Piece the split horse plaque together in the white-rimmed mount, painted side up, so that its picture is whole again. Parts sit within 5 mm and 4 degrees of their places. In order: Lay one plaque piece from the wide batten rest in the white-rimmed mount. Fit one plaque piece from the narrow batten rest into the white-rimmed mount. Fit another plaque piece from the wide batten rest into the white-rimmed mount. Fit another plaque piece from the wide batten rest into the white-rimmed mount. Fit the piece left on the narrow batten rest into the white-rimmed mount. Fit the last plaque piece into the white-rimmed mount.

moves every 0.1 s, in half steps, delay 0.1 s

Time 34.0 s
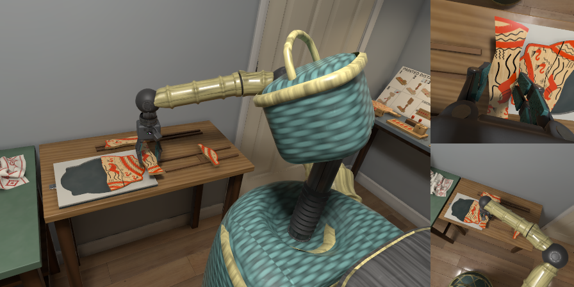C531 R454665486500600500406500465056e574580497

R387500441e389508465
R389500441e391508459
R395504443e399512458
R405508450502500502500e407516458
R427514464e431516466
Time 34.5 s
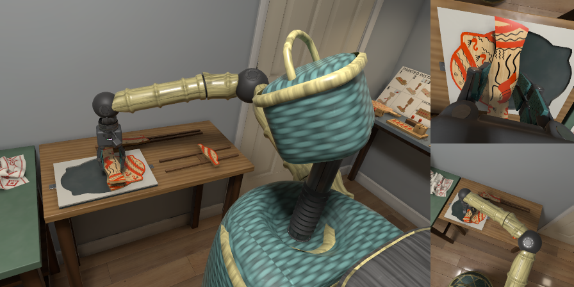C531 R424665470500600500406500465056e543582487

R451520477e452520479
R476522489
R494522498
R500516500
R502512500
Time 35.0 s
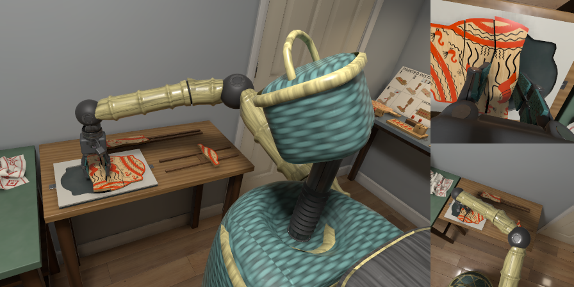C531 R415671465500600501406500465056e531587482

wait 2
R500498500
hold
R500500500
R504500504
R508500506500502500500
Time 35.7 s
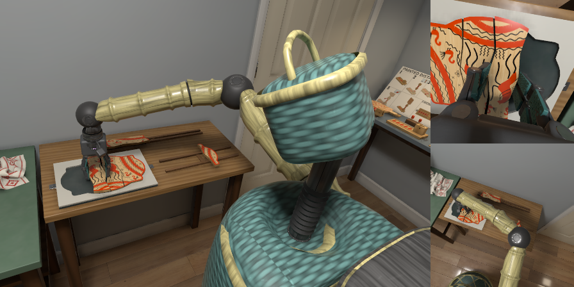C531 R415672466500600501406500465056e531587482

R506502504502502494500
R502502500506500490500
R498504496508500488500
R498502498506500488510
R498500500504500492508
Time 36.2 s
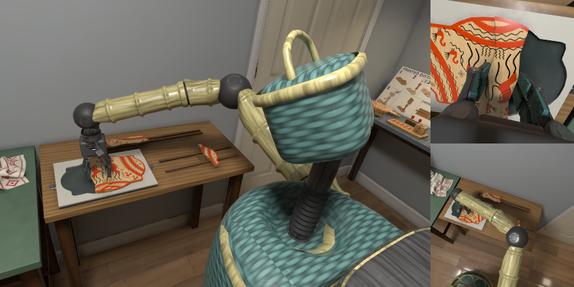C531 R416673466506600504406507466056e528586480

hold
hold
hold
hold
hold
R500490500
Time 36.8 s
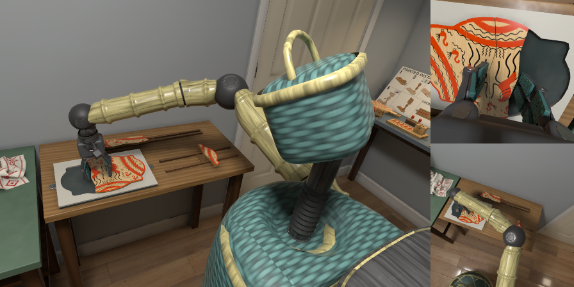C531 R416673466509599506406511466064e526586478

R500478502e504496502
R500466506500504500500e508492502
R504462516500512500500
R505466538500528502500
R507474562498544504500
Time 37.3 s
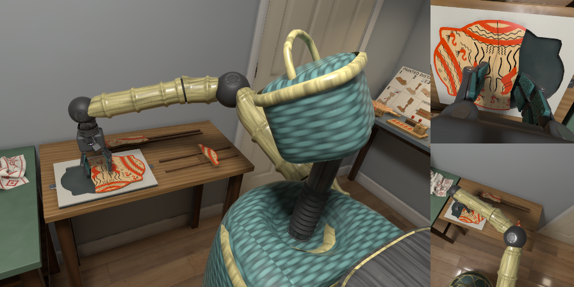C531 R416667468509599506405511470064e527583478

R510486586498560504500e526506519
R512494602498570506497
R511500610500576506500
R513500610502578506500
R511502608504578506500e516512514
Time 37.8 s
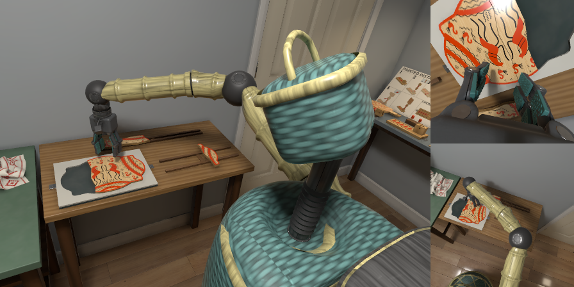C531 R419663492506600499404506527061e533584482

R511506608504576506500e512518514
R512514600504568506500e506518512
R510514584504558504500e500518508
R507514558504542502500
R503516534502524502500
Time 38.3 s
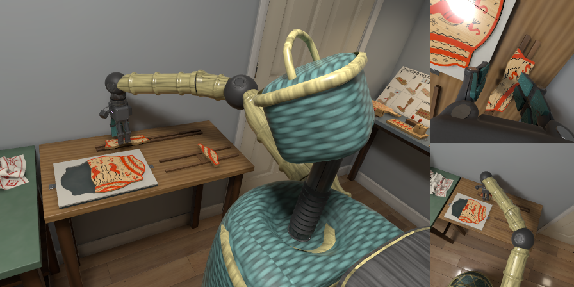C531 R422666520501600499442502582061e535588485

R502514514502510500500
R500508504
R498502498502500500500
R500500498
hold
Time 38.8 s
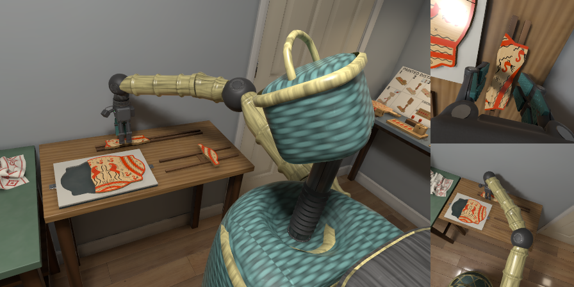C531 R423669524501600500452500588061e534590485

hold
R498512504
R496524508500500502500
R498526508
R500516504
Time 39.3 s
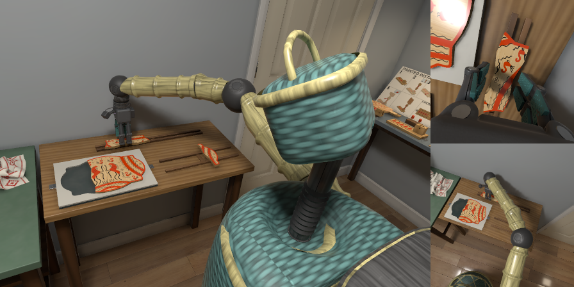C531 R423670525500600500452500588061e534592486

R500508500
hold
hold
R500498498500500500483
R500498498
